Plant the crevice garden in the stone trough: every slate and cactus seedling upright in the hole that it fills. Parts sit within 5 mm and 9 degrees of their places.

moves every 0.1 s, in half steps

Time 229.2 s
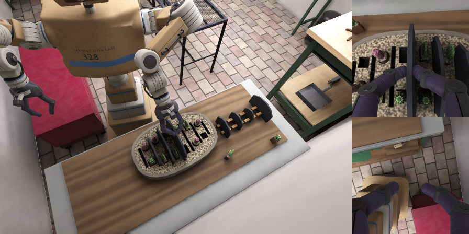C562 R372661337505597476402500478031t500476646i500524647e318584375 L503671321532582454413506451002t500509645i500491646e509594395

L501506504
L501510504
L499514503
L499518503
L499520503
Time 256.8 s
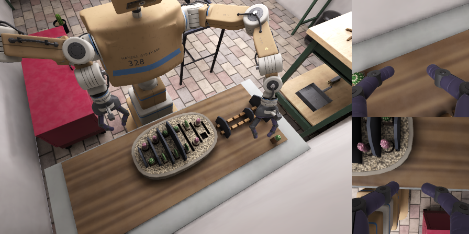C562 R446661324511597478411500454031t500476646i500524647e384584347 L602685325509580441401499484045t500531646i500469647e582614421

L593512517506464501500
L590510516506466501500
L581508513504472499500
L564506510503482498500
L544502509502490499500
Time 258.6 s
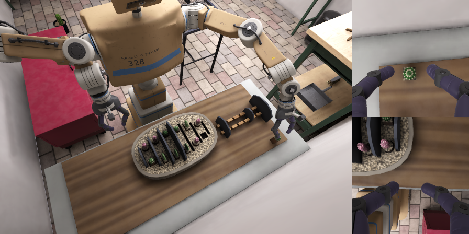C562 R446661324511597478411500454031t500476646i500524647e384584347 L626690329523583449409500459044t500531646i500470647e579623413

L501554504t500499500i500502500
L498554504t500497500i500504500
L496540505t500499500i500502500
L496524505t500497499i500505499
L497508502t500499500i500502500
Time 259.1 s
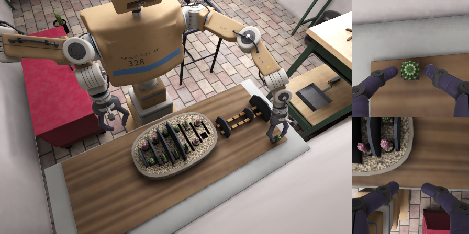C562 R446661324511597478411500454031t500476646i500524647e384584347 L627703329523583449409500458035t500527645i500475646e579630412

L497500502i500499501
Lt500500501
Li500498500
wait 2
Lt500495500i500505500
Li500505500
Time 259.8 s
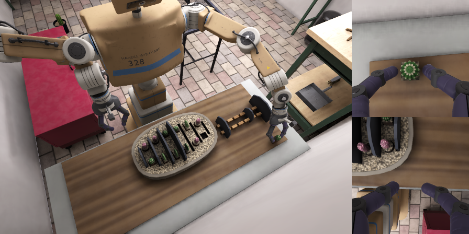C562 R446661324511597478411500454031t500476646i500524647e384584347 L627703329523583449409500459031t500524646i500476646e579631412

Lt500495500
Lt500495500i500505500
Lt500495500i500505500
Lt500498500
Lt500497499i500504499
Li500505498
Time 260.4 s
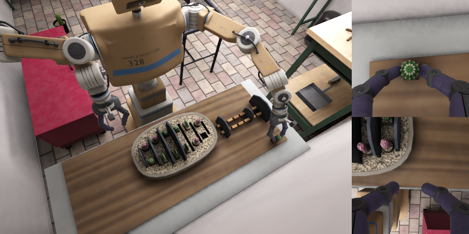C562 R446661324511597478411500454031t500476646i500524647e384584347 L627703329523583449409500459022t500519646i500481647e579631412

L493482504t500495498i500506498
L489456505
L469440504
L433438504e507450522
L407452505
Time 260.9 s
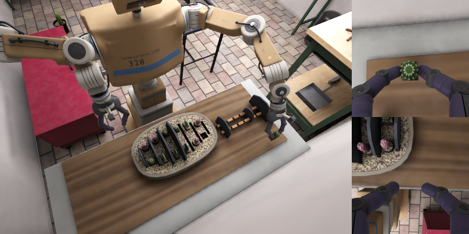C562 R446661324511597478411500454031t500476646i500524647e384584347 L620693329523583449409500458020t500518646i500481646e581621416

L395466505
L391476503501498502500
L391482503
L391482503500498500500
L390482501
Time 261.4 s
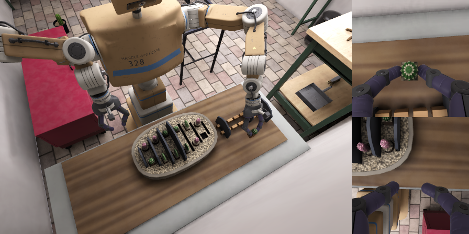C562 R446661324511597478411500454031t500476646i500524647e384584347 L588686330524582449410500457020t500518646i500481646e580612418

L390482501
L393482502503498501500
L393482502
L393482502501498502500
L394484504500498500500
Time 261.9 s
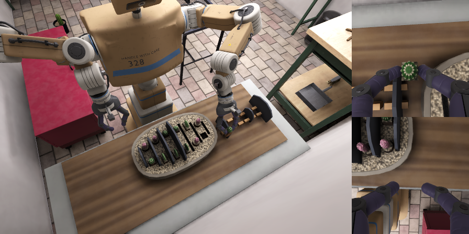C562 R446661324511597478411500454031t500476646i500524647e384584347 L559682330525583450410500456020t500518646i500481646e569607410

L391486503500498500500
L397492504e429480463
L411504504
L437518503
L472528502
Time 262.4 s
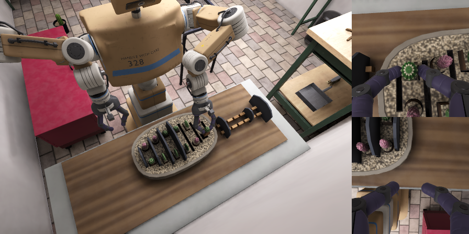C562 R445661324511597478411500454031t500476646i500524647e384584347 L536684330525583450411500455020t500518646i500482646e553604401

L494522502
L501510504
hold
hold
hold
hold
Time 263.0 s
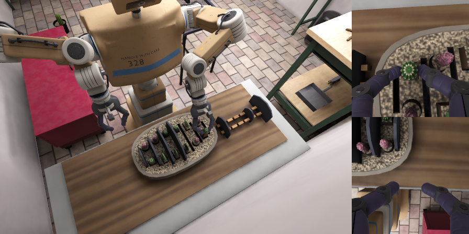C562 R445661324511597478411500454031t500476646i500524647e384584347 L536686330525583450411500455020t500518646i500482646e552606400

L502496503500498500500
L504496502
L504498502
hold
hold
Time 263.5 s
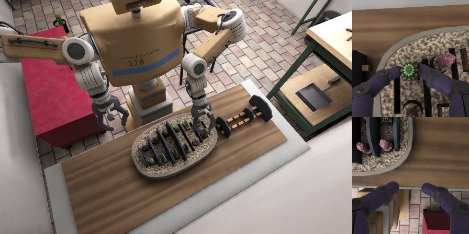C562 R445661324511597478411500454031t500476646i500524647e384584347 L537686330526583451411500454020t500518646i500482646e552606400

hold
L501498502
L502500499
L500506500
L501512502
L499520503
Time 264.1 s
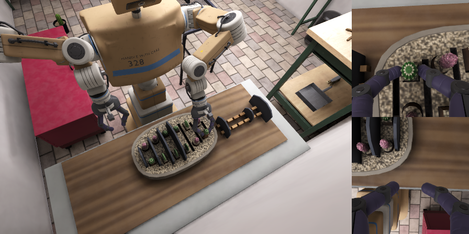C562 R446661324511597478411500454031t500476646i500524647e384584347 L537689330526583451411500454020t500518646i500482646e552607399

L499526503
L499526503
L499520503
L501510504
hold
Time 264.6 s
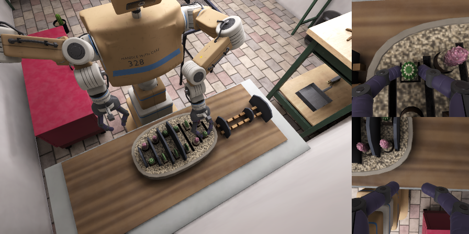C562 R446661324511597478411500454031t500476646i500524647e384584347 L537695330526583451411500454020t500518646i500482646e552611397

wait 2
Lt500499500i500503499
Lt500499500i500501500
Lt500502500i500498500
Lt500504500i500495500
hold
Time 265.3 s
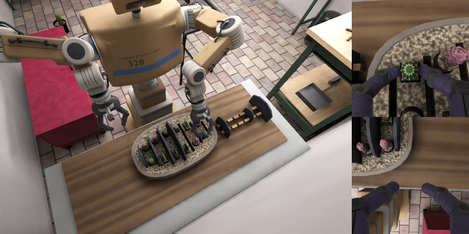C562 R446661324511597478411500454031t500476646i500524647e384584347 L537694330526583450411500454024t500520646i500479647e552611397

Lt500503500
Lt500502500
hold
L501480502t500501500
L502452503
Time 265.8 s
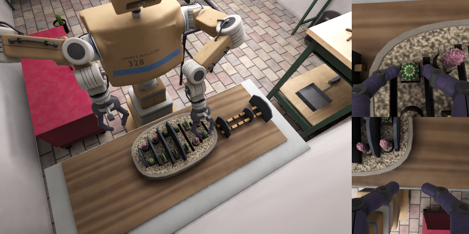C562 R446661324511597478411500454031t500476646i500524647e384584347 L537692330526583450411500454030t500523646i500477647e552610398

L511428509
L528414520502500499500
L554432534502498499500
L579474546501498497500
L588508552501498497500
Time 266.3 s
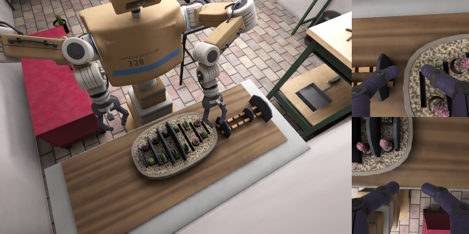C562 R446661324511597478411500454031t500476646i500524647e384584347 L550678337527583451411502454031t500524646i500477647e561601408

L577524547502498499500e558510540
L562524538502498499500
L545516528
L526510517
L508502509
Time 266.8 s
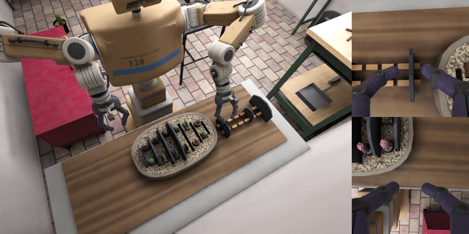C562 R446661324511597478411500454031t500476646i500524647e384584347 L563683344528583452412502453031t500524646i500477647e573603416

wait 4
L498498501
hold
hold
L498496501
hold
hold
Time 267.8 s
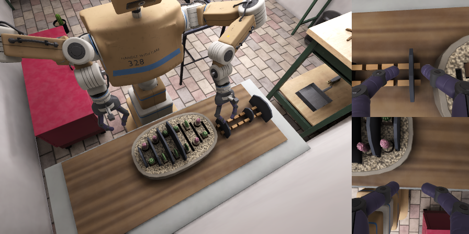C562 R446661324511597478411500454031t500476646i500524647e384584347 L563683344528583452412503453031t500524646i500477647e573603416

L499522503t500495500i500505500
L499544503499498498500
L499546503t500498500i500502500
L499536503t500497499i500505499
L499520503t500499500i500501500
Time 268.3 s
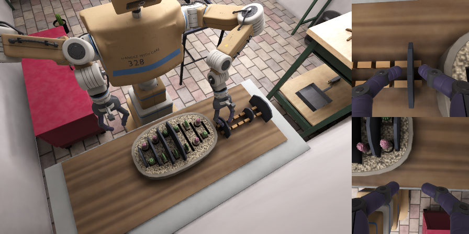C562 R446661324511597478411500454031t500476646i500524647e384584347 L563693344529583452412503452020t500519646i500482646e573609413

L499506503t500497499i500505499
Lt500497500i500504499
Lt500501500i500499500
Lt500497501i500503501
Lt500497501
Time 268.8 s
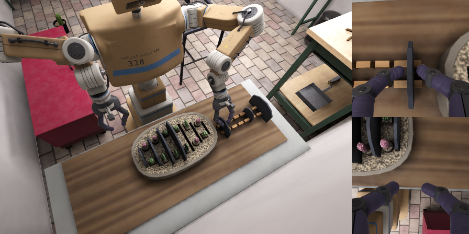C562 R446661324511597478411500454031t500476646i500524647e384584347 L563694344529583452412503452017t500517646i500484646e574609413

Lt500496500
Lt500495500i500505500
Lt500495500i500505500
Lt500495500i500505500
Lt500496498i500506497
Lt500488494i500519491
Lt500480489i500530482
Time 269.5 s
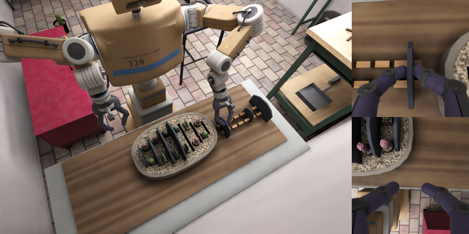C562 R446661324511597478411500454031t500476646i500524647e384584347 L563694344529583452412503452003t500510646i500490646e574609413

Lt500478487i500532479
L499492503t500478488i500532480
L499470503t500478488
L497444502
L490416499
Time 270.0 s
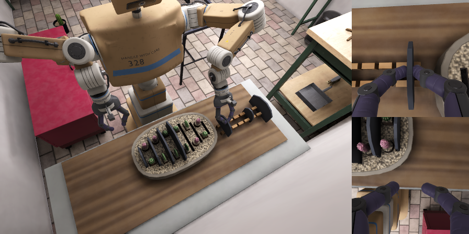C562 R446661324511597478411500454031t500476646i500524647e384584347 L562686344529583452412503452001t500509645i500491646e573606414

L482396498
L466396492e458440506
L448404487e438436498
L433412482502500499500e422438492
L425420481e413444489
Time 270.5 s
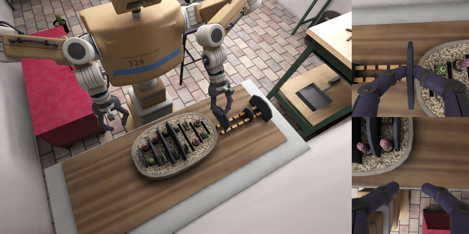C562 R446661324511597478411500454031t500476646i500524647e384584347 L552663341529583452412504452001t500509645i500491646e561590416

L418424478500498500500e406452489
L416436479e410468484
L415468477
L423506479499500498500
L451552487
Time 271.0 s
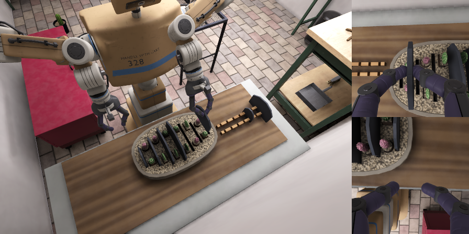C562 R445661324511597478411500454031t500476646i500524647e384584347 L528653334531583453413505451001t500509645i500491646e538583411

L478586496
L497592502500500500500
L502582506
L501560504
L501538504
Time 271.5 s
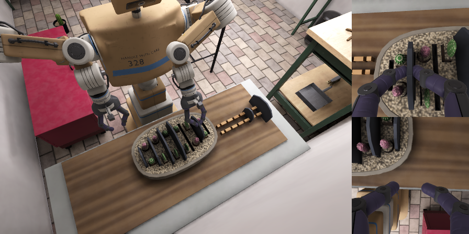C562 R446661324511597478411500454031t500476646i500524647e384584347 L527675334531583453413505451001t500509645i500491646e538593402

L501518504
L501504504
hold
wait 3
L502496503
hold
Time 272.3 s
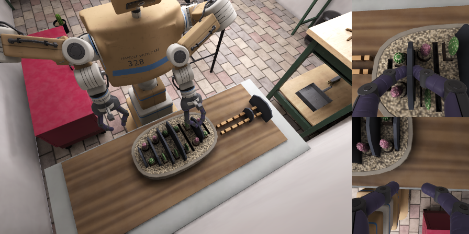C562 R445661324511597478411500454031t500476646i500524647e384584347 L527677334531583453413505451001t500509645i500491646e538595401

hold
L501496504
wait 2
L501498504498502501500
L501502504
L501506504
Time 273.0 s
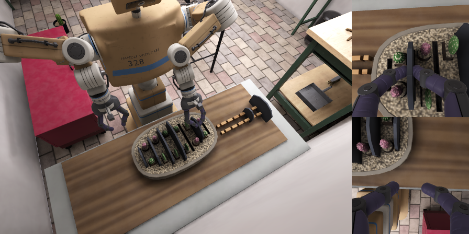C562 R446661324511597478411500454031t500476646i500524647e384584347 L527677334530583452412504452001t500509645i500491646e539595401

L501512502
L501520502
L501524504
L501524504
L501520504
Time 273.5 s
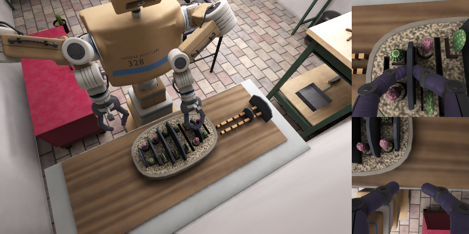C562 R446661324511597478411500454031t500476646i500524647e384584347 L527684334530583452413504452001t500509645i500491646e539598399

L501510504
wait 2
L499498503t500489495i500518492
L499496503t500499500i500501500
Lt500502500i500498500
Lt500504499i500496499
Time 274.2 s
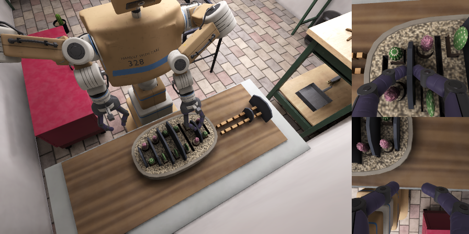C562 R445661324511597478411500454031t500476646i500524647e384584347 L527685334530583452412504452005t500511646i500489647e539599399

Lt500506499i500495499
Lt500506500i500494500
Lt500504501i500496501
hold
L502482503
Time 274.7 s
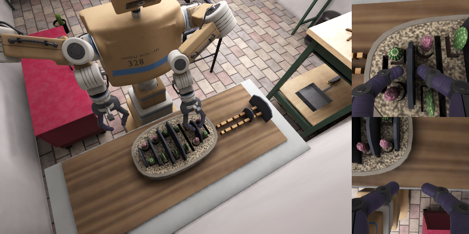C562 R445661324511597478411500454031t500476646i500524647e384584347 L527685334530583452412504452018t500518646i500483647e539599399

L503456505
L522442512
L553444525501500502500e545464542
L580460533502500503500
L593486539504500502500
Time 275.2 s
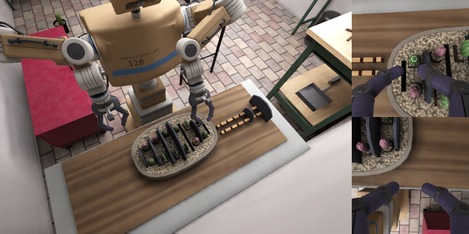C562 R445661324511597478411500454031t500476646i500524647e384584347 L537673338529583453412503452019t500518646i500483647e548591408

L597506541504500502500
L600514541505500504500
L597514541505500504500
L598514543506500501500
L599516544507500503500
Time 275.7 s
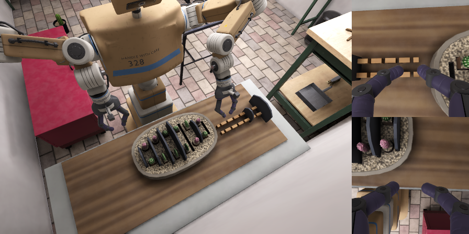C562 R446661324511597478411500454031t500476646i500524647e384584347 L563676349527586456412503452019t500518646i500483647e570594421

L597516544505500504500
L597516541504500502500e561540555
L596516539504500502500e558550550
L590518538504500502500e546546547
L578518534504500502500e531534539
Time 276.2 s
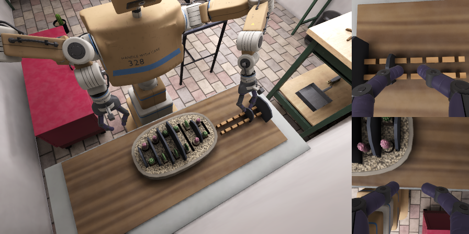C562 R446661324511597478411500454031t500476646i500524647e384584347 L587681358524588460412502453019t500518646i500483647e587605437

L557520527e521530524
L533520517e517530511
L514516507e510524501
Le504512495
hold
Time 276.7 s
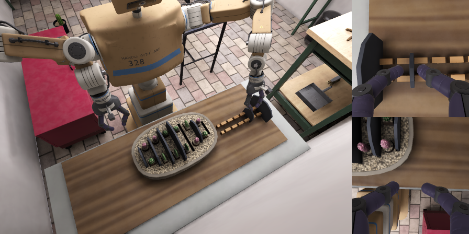C562 R446661324511597478411500454031t500476646i500524647e384584347 L599687363523589461412502453019t500518646i500483647e591611442

hold
hold
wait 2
L494496499
hold
hold
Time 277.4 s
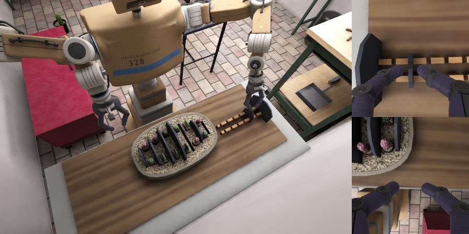C562 R446661324511597478411500454031t500476646i500524647e384584347 L598687362523589461412502453019t500518646i500483647e591611441

hold
L498520504502500499500
L499540506
L499544503
L499534503
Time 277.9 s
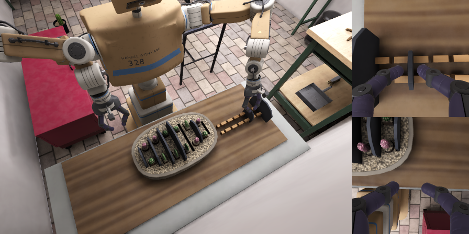C562 R446661324511597478411500454031t500476646i500524647e384584347 L598694363524589462412503453019t500518646i500483647e591614440

L498518501
hold
hold
hold
Lt500495500i500506500
hold
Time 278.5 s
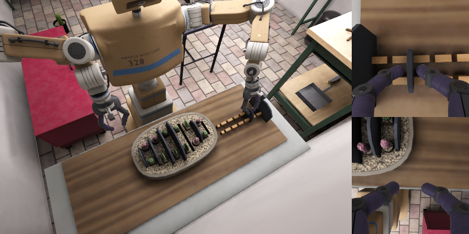C562 R446661324511597478411500454031t500476646i500524647e384584347 L598696363524589462412503453016t500517646i500484647e592616440

Lt500495500i500506500
Lt500495500i500506500
Lt500495500i500506500
Lt500499500i500502499
Lt500492496i500515493
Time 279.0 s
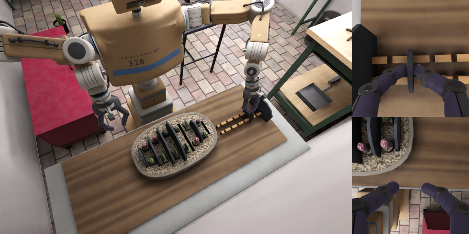C562 R446661324511597478411500454031t500476646i500524647e384584347 L598696363524589461412503453005t500511647i500490648e592616440

Lt500483491i500526485
Lt500477487i500533479
hold
L497482502i500533479
L497460502
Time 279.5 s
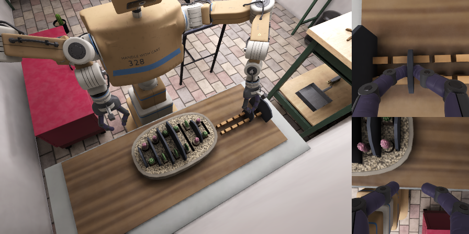C562 R446661324511597478411500454031t500476646i500524647e384584347 L598694363524589461412503453002t500509645i500491646e592615440

L495434503
L490410499
L476402492
L453412483
L430436475502498499500
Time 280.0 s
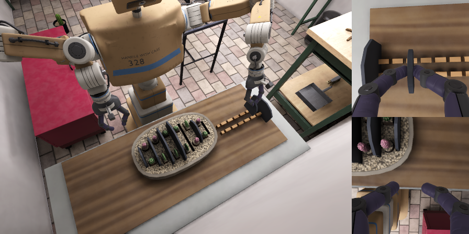C562 R446661324511597478411500454031t500476646i500524647e384584347 L591673360524589461412503453002t500509645i500491646e588605440

L411468468e457462442
L402492465e452470436
L399504464501500497500e443470432
L399508464e437476431
L400508466e438486433
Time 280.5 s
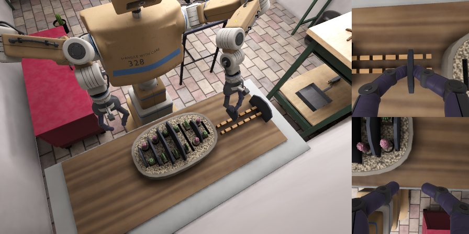C562 R446661324511597478411500454031t500476646i500524647e384584347 L565673350526589462412505452002t500509645i500491646e574596424

L400510466e436494432
L403510466
L411512468
L422512473500500500500
L442516481e445502465
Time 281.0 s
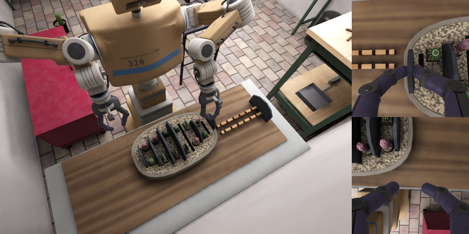C562 R446661324511597478411500454031t500476646i500524647e384584347 L541677342526589463412505452002t500509645i500491646e556596408

L464518490e462498480
L485514496e482504488
L496506501e497506495
hold
hold
L502496503
